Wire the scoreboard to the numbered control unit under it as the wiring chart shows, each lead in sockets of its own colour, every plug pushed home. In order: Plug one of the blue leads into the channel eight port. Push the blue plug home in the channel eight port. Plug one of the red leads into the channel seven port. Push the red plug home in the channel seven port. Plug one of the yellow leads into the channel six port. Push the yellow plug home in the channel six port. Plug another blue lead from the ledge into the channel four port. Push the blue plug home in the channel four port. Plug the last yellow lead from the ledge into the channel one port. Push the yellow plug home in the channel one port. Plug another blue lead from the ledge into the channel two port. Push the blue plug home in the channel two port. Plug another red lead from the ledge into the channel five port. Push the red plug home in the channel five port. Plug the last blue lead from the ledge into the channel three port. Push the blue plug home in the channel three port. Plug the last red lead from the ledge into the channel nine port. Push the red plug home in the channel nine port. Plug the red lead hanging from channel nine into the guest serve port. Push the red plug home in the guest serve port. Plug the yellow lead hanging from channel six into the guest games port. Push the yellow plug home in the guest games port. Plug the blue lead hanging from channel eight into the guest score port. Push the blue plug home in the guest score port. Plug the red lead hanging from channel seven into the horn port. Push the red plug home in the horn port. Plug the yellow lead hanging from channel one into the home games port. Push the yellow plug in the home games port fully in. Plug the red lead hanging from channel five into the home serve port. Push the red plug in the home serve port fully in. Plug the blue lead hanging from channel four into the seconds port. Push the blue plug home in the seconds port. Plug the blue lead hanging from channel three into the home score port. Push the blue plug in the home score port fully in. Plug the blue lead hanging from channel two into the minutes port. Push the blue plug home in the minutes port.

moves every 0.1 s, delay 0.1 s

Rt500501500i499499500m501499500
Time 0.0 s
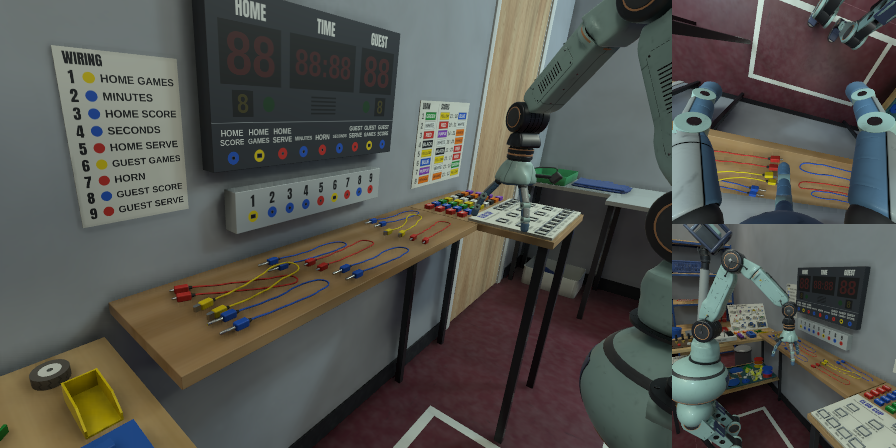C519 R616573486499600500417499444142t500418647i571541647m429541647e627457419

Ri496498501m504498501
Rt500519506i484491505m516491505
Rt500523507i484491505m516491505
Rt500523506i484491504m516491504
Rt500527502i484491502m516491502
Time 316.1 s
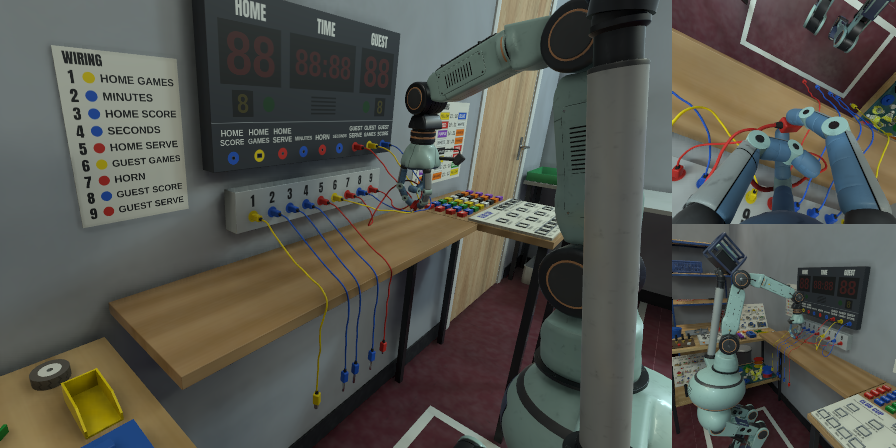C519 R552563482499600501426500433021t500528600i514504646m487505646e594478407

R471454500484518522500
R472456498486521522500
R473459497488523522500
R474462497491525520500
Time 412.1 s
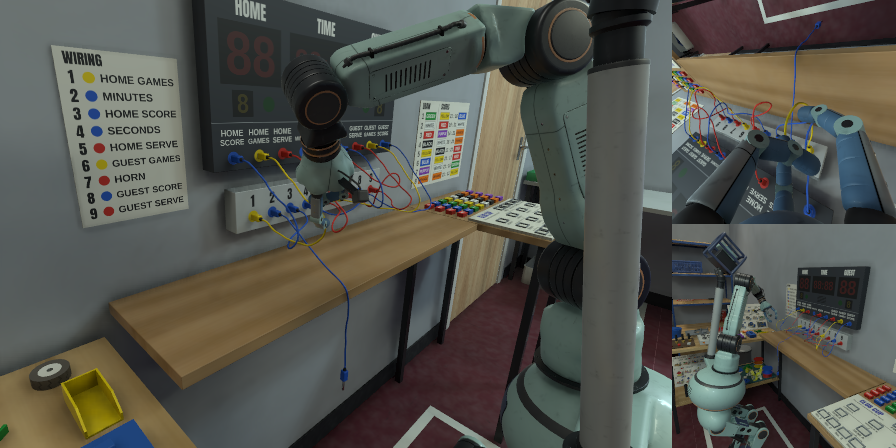C519 R501557417513580559404525487038t500528602i523513647m477513647e574483400

R518557494507478476500
R515561496507478477500
R512562498506479479500
R509563499505480480500
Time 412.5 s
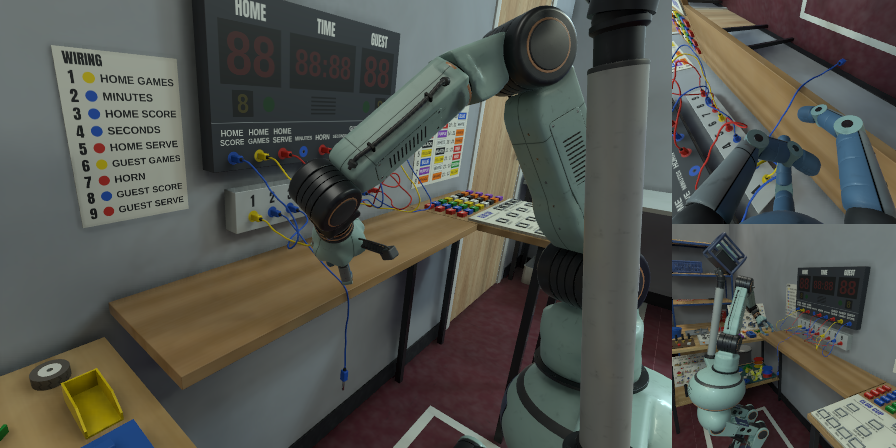C519 R508582416517567572427558463038t500528602i523513647m477513647e565487396

R507565500504481481500
R505566500503482482500
R504565500503483484500
R503566500503483485500
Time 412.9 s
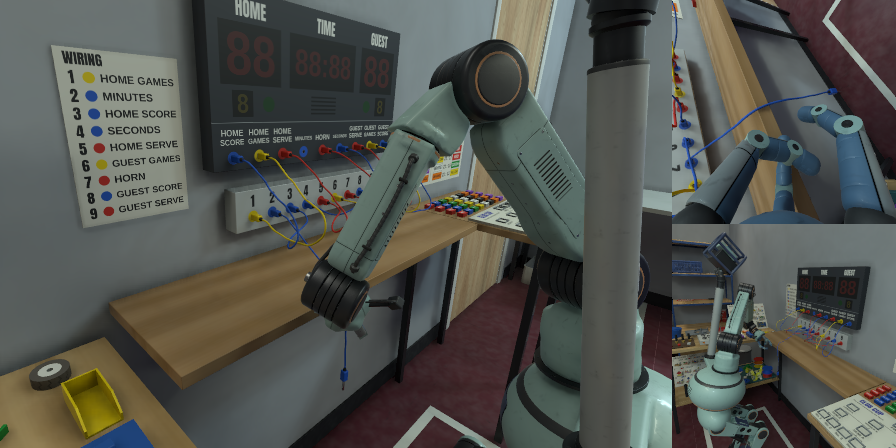C519 R511609416513558580459577451038t500528602i523513647m477513647e548498389

R502565501502484486500
R501565502502485486500
R501560505502487489500
R501553509501490492500
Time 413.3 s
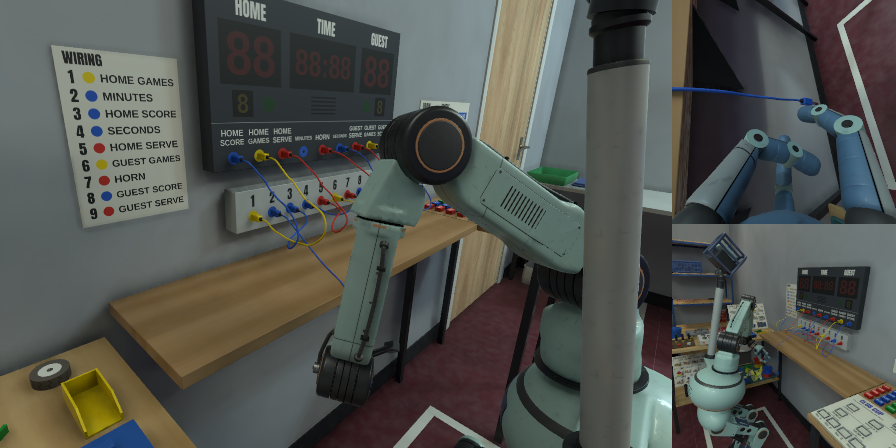C519 R512637417507552585488585449038t500528602i523513647m477513647e530519382

R501545513500494495500
R500535514500497498500
R500524511
R500515508
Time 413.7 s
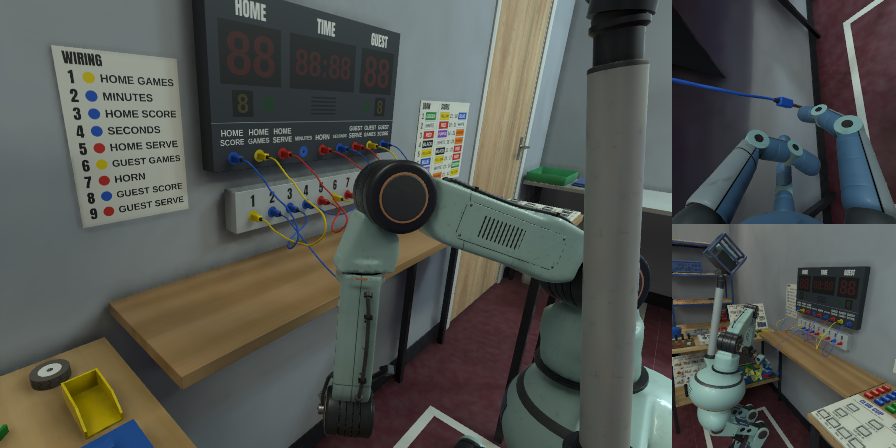C519 R513655423504551586498586449038t500528602i523513647m477513647e521536383

R500507504
hold
hold
hold
R501500503499495500500
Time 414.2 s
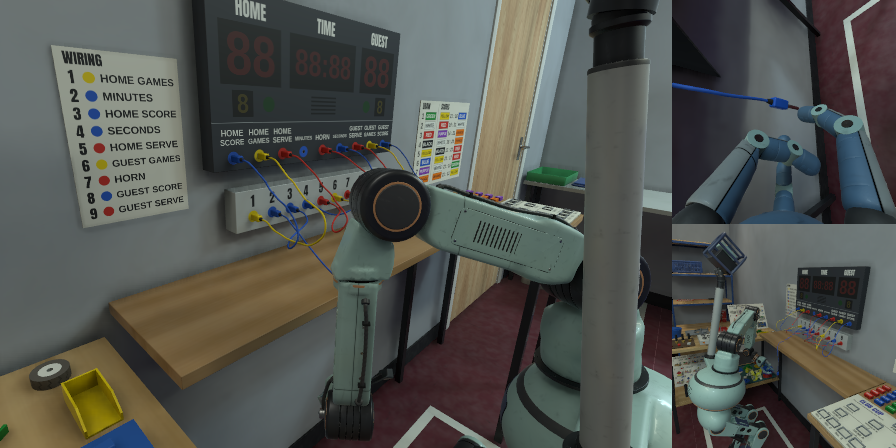C519 R513657424503551586498586449038t500528602i523513647m477513647e520540384

R503501506499489500500
R506501510500481500500
R507502512500476501500
R505503513499477501500
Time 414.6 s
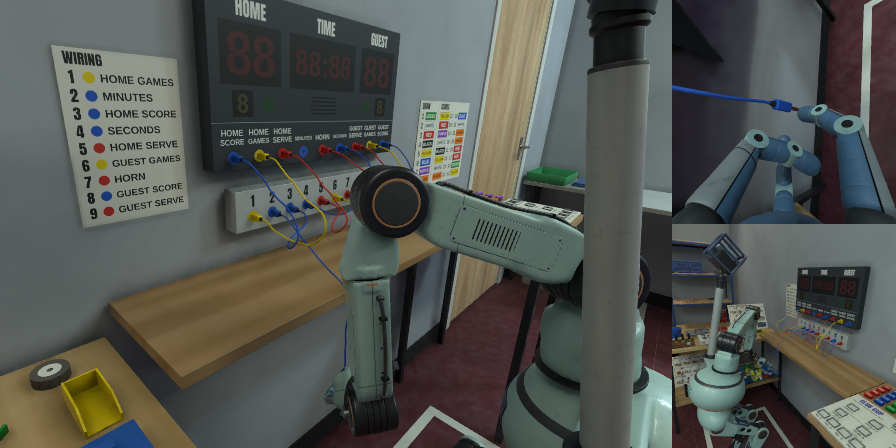C519 R514658427486552584509586449038t500528602i523513647m477513647e520539386

R503503514499481501500
R499501515499489501500
R496500514499496500500
R496500511
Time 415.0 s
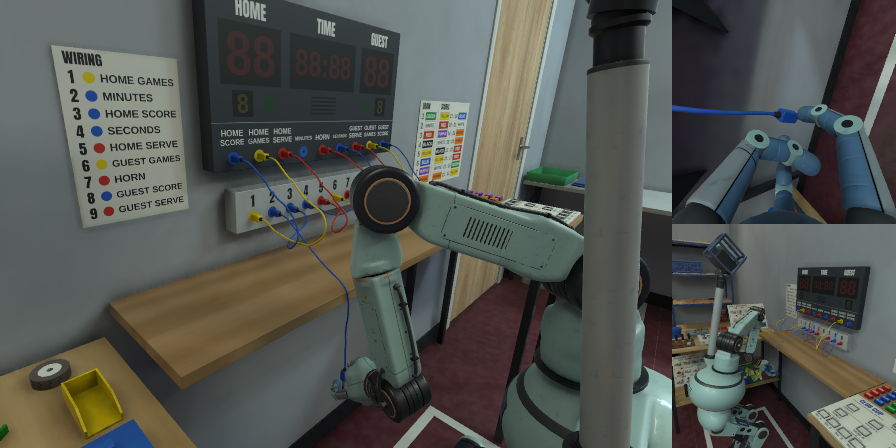C519 R514659433467553578519585450038t500528602i523513647m477513647e519541394

R497500507
R499500504
hold
hold
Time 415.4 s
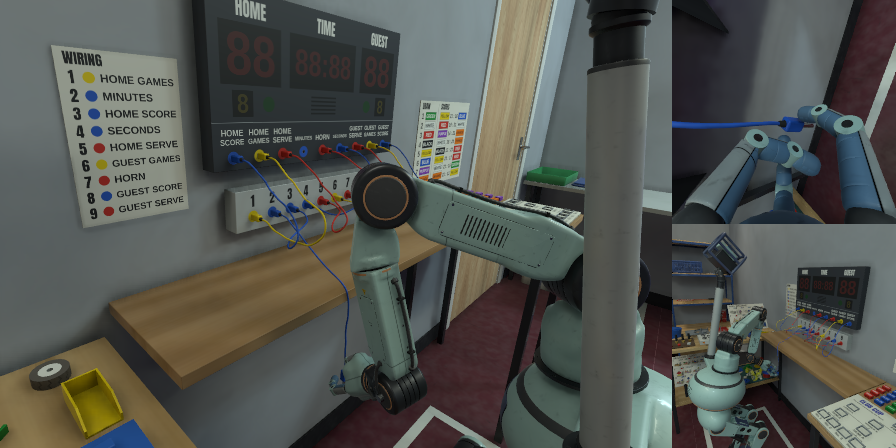C519 R513659436467553578519584450038t500528602i523513647m477513647e519540398

hold
Ri492495500m508495500
Ri490494499m510494499
Ri490494498m510494498
Ri489494496m511494496
Ri489494495m512494495
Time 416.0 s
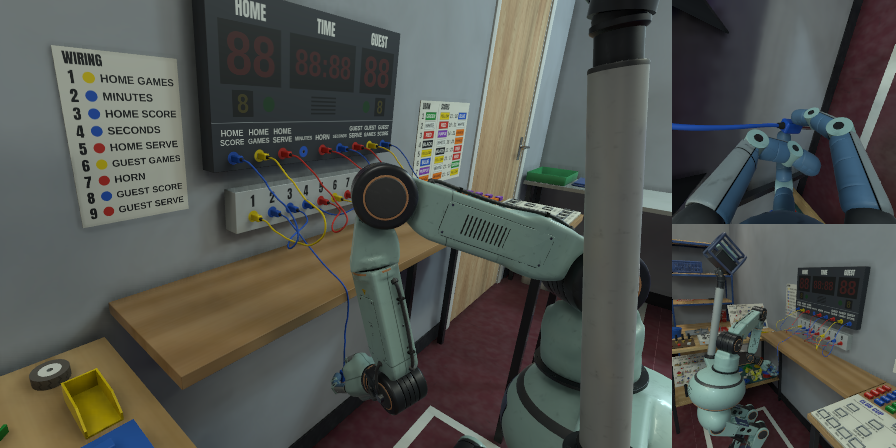C519 R513659436467553578519585450026t500528602i515508646m485508646e519540398

Ri488494494m512494494
Ri487496494m511496495
Rm511498496
Ri488499495m512500496
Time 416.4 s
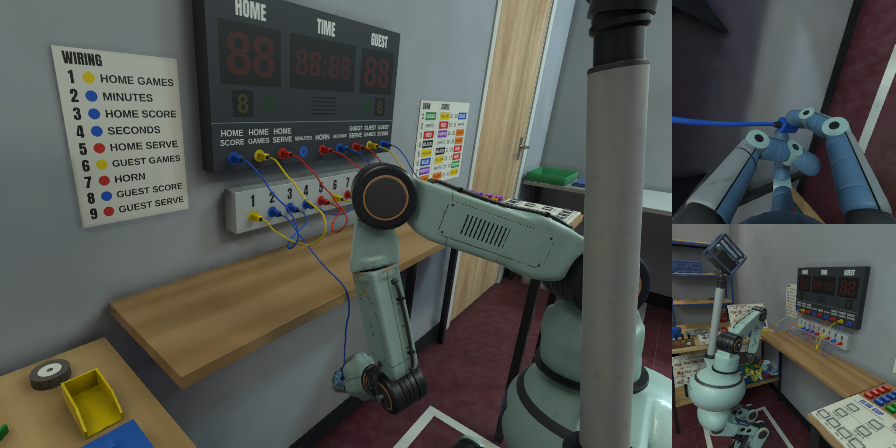C519 R513659436467553578519585450021t500528602i513504645m486504645e519540398

hold
Rt500500498
hold
R500499500
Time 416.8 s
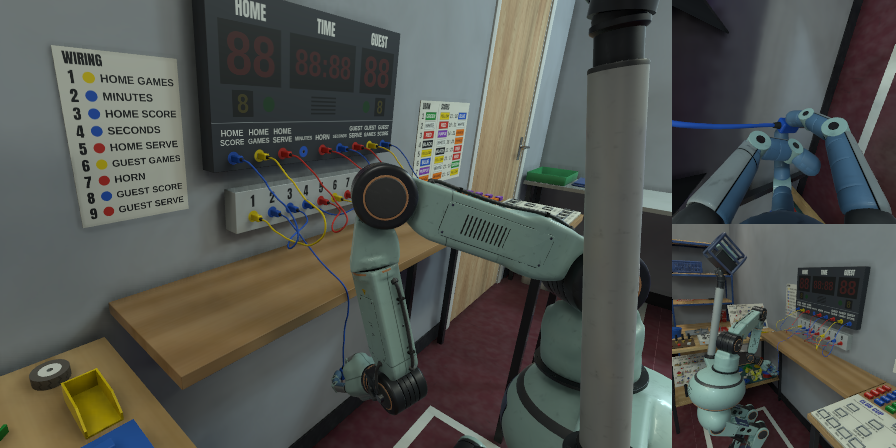C519 R513659436467553578519585450021t500528601i512504645m486504646e519540398

R501496497
R503491494
R506481491499502499500
R508470488497505498500
